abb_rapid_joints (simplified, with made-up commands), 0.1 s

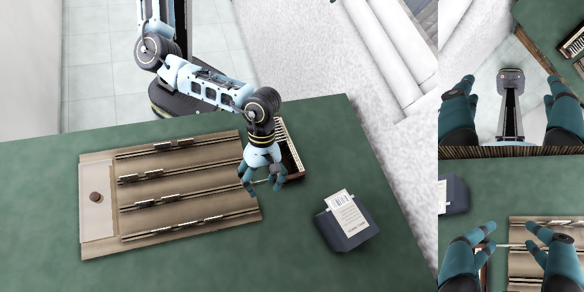R joints 42 49 -20 74 29 -79 133, 612 -542 134, 44 -37 -81, -69 -73 -4, 45, tips 19 -31 131, 19 31 131, -19 32 131, -19 -32 131. L joints 120 6 -99 65 -61 98 -32, 494 -4 336, 0 0 -100, 0 -100 0, 112, tips 19 66 131, 19 -66 131, -19 -66 131, -19 66 131. Torso joints 678. Base. Camera 556 -771 759, -14 38 -92, 84 54 10
T_ROB_R: MoveAbsJ [41.5,48.9,-19.6,73.9,29.3,-78.6,133.3], v10, fine, tool0;
T_ROB_R: g_MoveTo 45.4;
T_ROB_R: Set_thumb [18.6,-31.1,130.8];
T_ROB_R: Set_index [18.6,30.5,131.0];
T_ROB_R: Set_middle [-18.6,32.0,131.2];
T_ROB_R: Set_ring [-18.6,-32.0,131.4];
T_ROB_L: MoveAbsJ [120.0,6.2,-99.4,64.5,-60.5,97.8,-32.1], v10, fine, tool0;
T_ROB_L: g_MoveTo 111.7;
T_ROB_L: Set_thumb [18.6,66.1,131.0];
T_ROB_L: Set_index [18.6,-66.1,131.0];
T_ROB_L: Set_middle [-18.6,-66.1,131.0];
T_ROB_L: Set_ring [-18.6,66.1,131.0];
Set_torso [678.0];
Set_base [0.0,0.0,0.0];

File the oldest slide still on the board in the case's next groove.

T_ROB_R: MoveAbsJ [38.2,46.2,-19.8,84.0,27.7,-82.9,140.4], v500, fine, tool0;
T_ROB_R: g_MoveTo 45.9;
T_ROB_R: Set_thumb [18.6,-30.5,130.8];
T_ROB_R: Set_middle [-18.6,30.0,130.3];
T_ROB_R: Set_ring [-18.6,-29.0,130.3];
T_ROB_L: MoveAbsJ [120.0,6.2,-99.4,64.6,-60.6,97.7,-32.1], v10, fine, tool0;
Set_base [0.1,0.1,0.0];
